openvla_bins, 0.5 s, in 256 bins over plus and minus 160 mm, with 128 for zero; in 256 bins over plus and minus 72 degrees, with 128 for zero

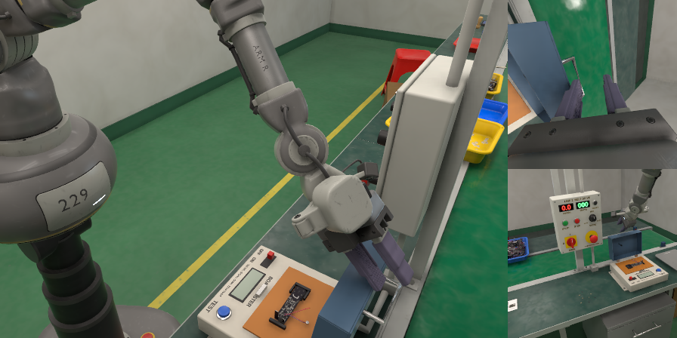R 195 154 563, 58 81 6, 59 -38 -71, 36. Camera 661, 0 -84 -55

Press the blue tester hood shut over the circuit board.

102 120 143 128 128 128 98
